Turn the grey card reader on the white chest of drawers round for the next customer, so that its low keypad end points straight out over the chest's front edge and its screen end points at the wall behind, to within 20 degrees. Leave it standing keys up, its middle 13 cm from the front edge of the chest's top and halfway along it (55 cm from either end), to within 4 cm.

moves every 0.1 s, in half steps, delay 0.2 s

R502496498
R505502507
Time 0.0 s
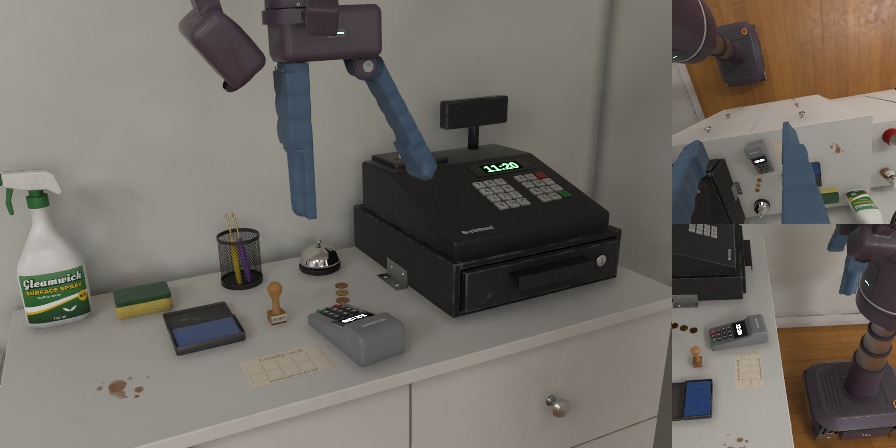C519 R490550394501600500408501461116e540443378

R504510521
R507524542500498500500
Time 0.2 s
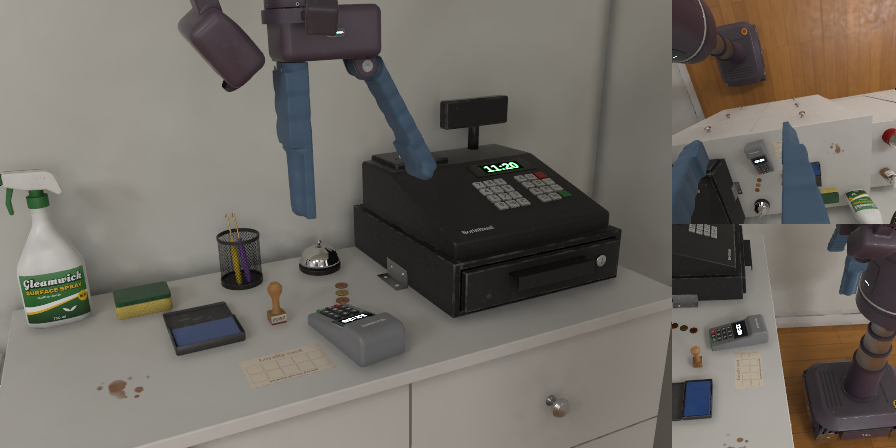C519 R490551394501600500408501461116e540444379

R507540564500496502500
R507550578502494502500
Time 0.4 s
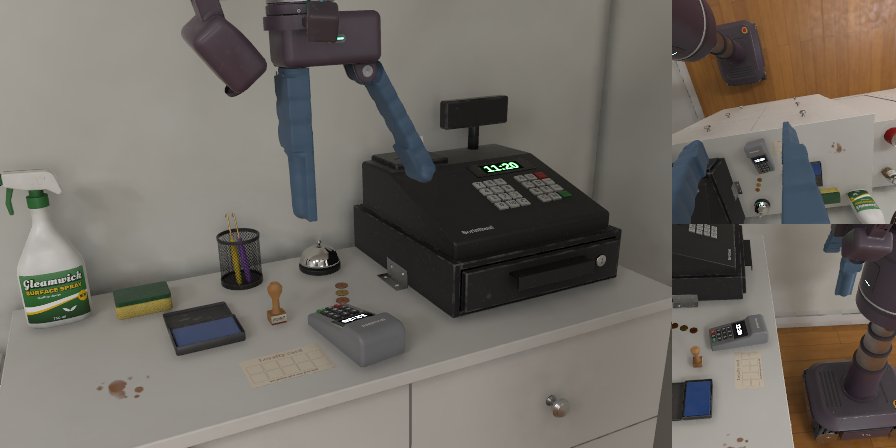C519 R491555400501600499409501460116e539446382

R508558585
R506564582502496500500
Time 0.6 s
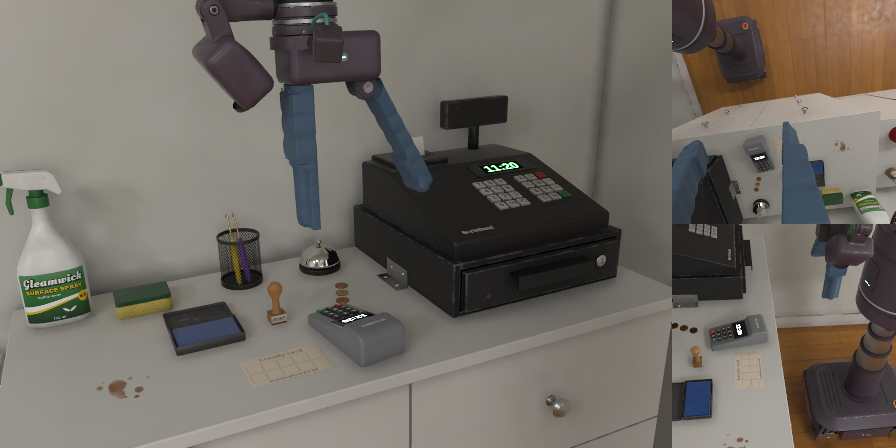C519 R491559407501600499409500458116e538449389

R506566580502494500500
R507568578504494503500
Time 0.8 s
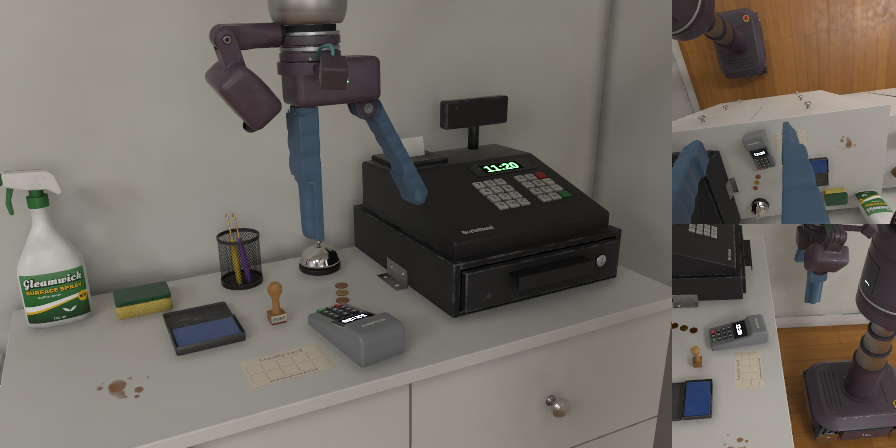C519 R492567416501600499410500457116e535454396

R507570574504496503500
R504570572504496503500
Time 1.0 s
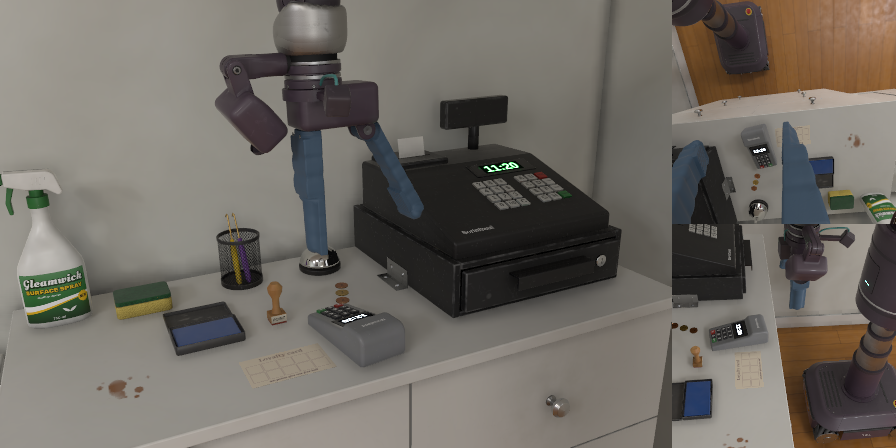C519 R492575425501600498411500455116e534460404

R504576570504496503500
R507578566504496503500
